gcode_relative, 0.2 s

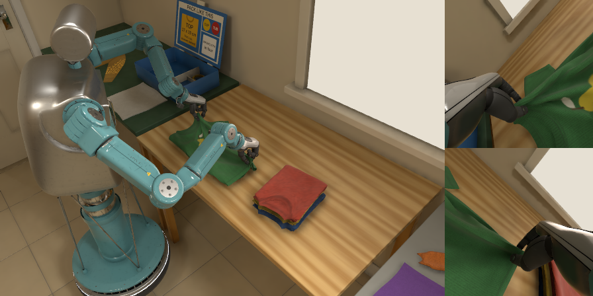R 596 -252 56, 2 0 -100, 98 21 1, 0, tips 15 39 123, 16 57 124, 6 45 63. L 515 104 55, 2 0 -100, -98 -18 -2, 0, tips 16 -38 123, 16 -55 124, 7 -45 63. Base. Camera 196 -1210 989, 23 73 -64, 93 -35 -7

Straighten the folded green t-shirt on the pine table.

T1 G91 G1 X0.0 Y0.1 Z15.4 A0.0 B0.0 C0.4 S0.0
T2 G91 G1 X-0.6 Y1.0 Z15.6 A-0.2 B0.0 C0.7 S0.0
